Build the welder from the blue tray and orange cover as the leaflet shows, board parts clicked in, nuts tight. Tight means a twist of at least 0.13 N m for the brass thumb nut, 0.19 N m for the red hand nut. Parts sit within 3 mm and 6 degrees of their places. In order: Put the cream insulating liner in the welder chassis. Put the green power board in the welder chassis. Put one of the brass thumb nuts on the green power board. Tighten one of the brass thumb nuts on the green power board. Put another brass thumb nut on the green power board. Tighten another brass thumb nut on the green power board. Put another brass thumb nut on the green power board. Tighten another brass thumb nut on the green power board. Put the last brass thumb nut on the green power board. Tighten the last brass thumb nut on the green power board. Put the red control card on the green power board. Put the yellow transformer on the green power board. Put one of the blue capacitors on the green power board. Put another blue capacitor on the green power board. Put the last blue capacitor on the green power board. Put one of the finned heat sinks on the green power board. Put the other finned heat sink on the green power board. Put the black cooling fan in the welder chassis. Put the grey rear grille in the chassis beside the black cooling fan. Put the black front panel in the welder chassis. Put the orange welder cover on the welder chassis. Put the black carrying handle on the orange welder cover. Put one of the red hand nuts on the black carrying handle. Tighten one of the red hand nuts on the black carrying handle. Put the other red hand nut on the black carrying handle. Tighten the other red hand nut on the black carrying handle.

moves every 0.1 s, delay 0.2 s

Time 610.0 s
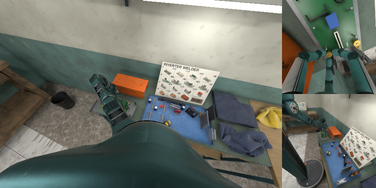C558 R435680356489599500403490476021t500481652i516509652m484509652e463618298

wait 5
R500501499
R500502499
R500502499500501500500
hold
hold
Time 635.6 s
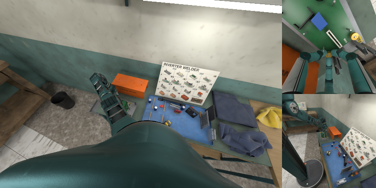C558 R435681356490599503401490503014t500484652i513507652m488507651e461613301

R501499500500499500500t500502499i497499499m502499499
R501499500500496500500t500499500i501500500m499500500
R501500500500485500500t500499500i501501500m499501500
R500500500501476500500i499499500m501500500
R500500500501483500500t500504499i494496498m505497498
R500500500500497500500t500505498i492495496m507496497
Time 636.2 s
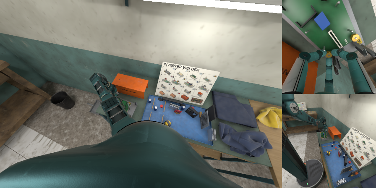C558 R435681356489599502401489493017t500483652i515508652m486508652e462615300

R500500500500514500500t500504499i494496497m506497498
R500500500500525500500t500503499i495497498m504497498
R501500500500517500500t500501500i499499500m501499500
R501500500500503500500t500499500i501500500m499501500
R500500500500486500500t500498500i501501500m498501500
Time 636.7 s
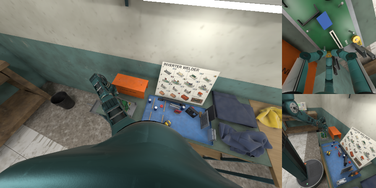C558 R435681356489599503401489497014t500484652i513508652m488507652e462614300

R500500500500475500500t500501500i499500499m499500500
R500500500500482500500t500501500i498499499m501499500
R500500500500497500500t500505498i492496496m507496497
R500500500500515500500t500508496i488493494m512493494
R500500500500525500500t500505498i493496497m507496497
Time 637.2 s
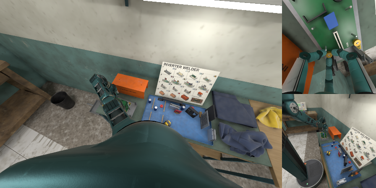C558 R435681356489599500403489478017t500483652i515508652m486508652e463617298

R500500500500517500500t500501500i499499499m501499499
R500499500500503500500t500498501i502501501m498501501
R500500500500486500500t500498500i502501500m497502500
R500500500500475500500t500501500i499499500m501499500
R500500500500483500500t500505498i494496497m506496497
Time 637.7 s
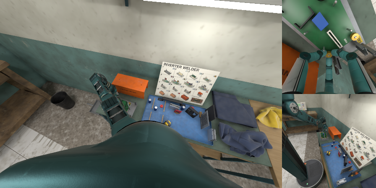C558 R435681356489599503401489501016t500483652i514508652m487508652e462614301

R500500500500497500500t500508497i490494495m511494495
R500500500500514500500
R500500500500525500500t500505498i493496497m507496497
R500500500500517500500t500501499i498499499m502499499
R500499500500503500500t500499500i501500500m499501500
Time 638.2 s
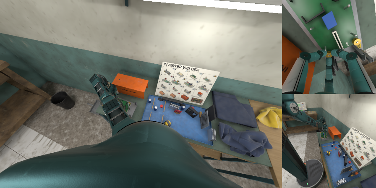C558 R435681356489599501402489482014t500484652i513508652m488507652e462616299

R500500500500486500500t500498500i502501500m498501500
R500500500500475500500t500500501i499499500m501499500
R501500500500483500500t500504499i494497498m506497498
R501500500500498500500t500508497i490494495m510494495
R500500500500514500500
